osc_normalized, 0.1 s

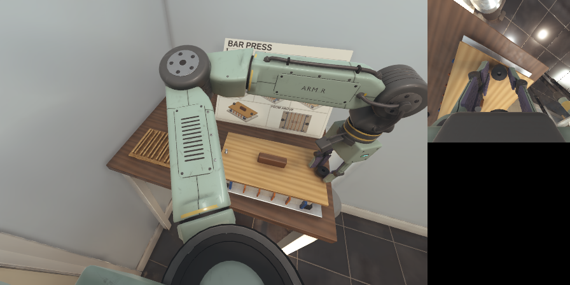R 554 -216 927, 0 1 -100, -89 -45 0, 38. Base. Head 14 50. Camera 231 18 1344, 63 15 -76, 24 -97 0

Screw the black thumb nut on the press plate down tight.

[-0.004, 0.001, 0.002, 0.003, 0.000, 0.335, 0.36, 0.000, 0.000, 0.000, 0.000, 0.000]
